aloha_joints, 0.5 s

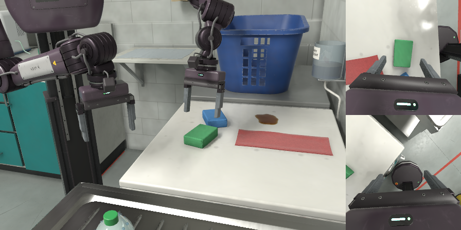R joints 13 -7 -35 93 6 -108 30, 443 24 959, 0 0 -100, 0 -100 0, 110. L joints 27 67 -40 105 -74 -16 52, 425 309 943, 10 -18 -98, -87 -49 0, 92. Torso joints 859. Camera 1185 -152 1295, -83 40 -38, 45 89 -5
[0.469, 1.169, -0.704, 1.825, -1.284, -0.273, 0.906, 0.84, 0.232, -0.123, -0.613, 1.628, 0.108, -1.888, 0.520, 1.00, 0.859]

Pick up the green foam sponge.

[0.440, 1.100, -0.751, 1.725, -1.208, -0.323, 0.823, 0.84, 0.232, -0.123, -0.612, 1.626, 0.108, -1.887, 0.520, 1.00, 0.859]
